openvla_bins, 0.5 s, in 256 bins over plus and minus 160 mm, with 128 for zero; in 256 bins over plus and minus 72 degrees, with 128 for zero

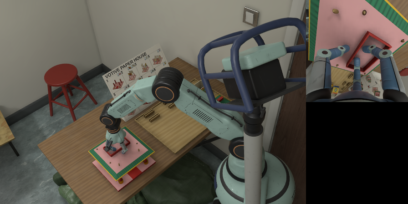R -163 223 1584, 9 67 74, -64 -52 56, 35, tips 0 -29 146, 21 12 146, -20 12 146. Base. Camera 1376, -10 -71 -69

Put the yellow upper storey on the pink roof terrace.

128 121 122 128 128 128 71 128 130 128 127 127 128 128 128 128 128 128 128
